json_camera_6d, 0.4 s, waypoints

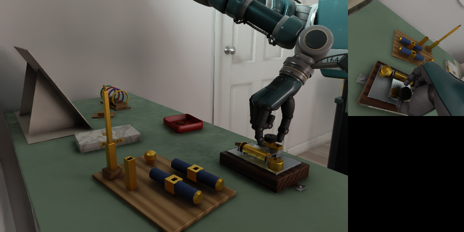R 215 50 612, 1 95 30, -93 12 -35, 20, tips 15 23 124, 15 73 126, 6 43 74, -10 40 65, -21 39 59. Base. Camera 1143, -2 -96 -29
{"arm": {"position": [0.215, 0.050, 0.612], "rotation": [0.370, 0.274, -0.888, -0.929, 0.124, -0.349], "gripper": 0.020, "thumb": [0.015, 0.023, 0.124], "index": [0.015, 0.073, 0.126], "middle": [0.006, 0.043, 0.074], "ring": [-0.010, 0.040, 0.065], "little": [-0.021, 0.039, 0.059]}, "base": [0.000, 0.000, 0.000]}

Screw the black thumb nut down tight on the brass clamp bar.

{"arm": {"position": [0.216, 0.047, 0.615], "rotation": [0.967, 0.055, -0.248, -0.253, 0.285, -0.925], "gripper": 0.023, "thumb": [0.015, 0.022, 0.124], "index": [0.015, 0.073, 0.125], "middle": [0.006, 0.044, 0.074], "ring": [-0.010, 0.040, 0.066], "little": [-0.021, 0.039, 0.059]}, "base": [0.000, 0.001, -0.001]}
